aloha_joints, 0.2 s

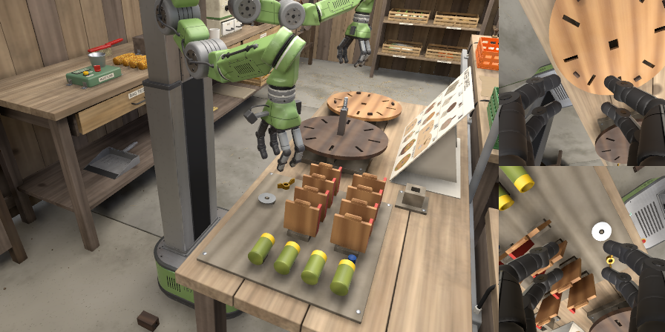R joints 26 -27 73 66 123 145 -50, 415 -354 971, 1 1 -100, -84 54 0, 50, tips 18 -34 146, 18 33 147, -18 33 147, -18 -32 147. L joints 40 -13 80 42 116 157 -126, 401 443 1006, -5 -13 -99, 94 -35 0, 50, tips 18 33 147, 18 -33 147, -18 -33 147, -18 33 147. Torso joints 798. Base. Camera 689 -1085 1414, -37 77 -52, 90 44 1
[0.695, -0.222, 1.405, 0.725, 2.032, 2.739, -2.202, 0.39, 0.018, 0.033, 0.147, 0.018, -0.033, 0.147, -0.018, -0.033, 0.147, -0.018, 0.033, 0.147, 0.449, -0.469, 1.275, 1.144, 2.144, 2.534, -0.880, 0.40, 0.018, -0.034, 0.146, 0.018, 0.033, 0.147, -0.018, 0.033, 0.147, -0.018, -0.032, 0.147, 0.798, 0.000, 0.000, 0.000]

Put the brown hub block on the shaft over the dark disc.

[0.695, -0.222, 1.405, 0.725, 2.033, 2.740, -2.202, 0.40, 0.018, 0.033, 0.147, 0.018, -0.033, 0.147, -0.018, -0.033, 0.147, -0.018, 0.033, 0.147, 0.597, -0.460, 1.246, 1.155, 2.185, 2.520, -0.886, 0.54, 0.018, -0.041, 0.146, 0.018, 0.040, 0.147, -0.018, 0.040, 0.147, -0.018, -0.040, 0.147, 0.798, 0.000, 0.000, 0.000]
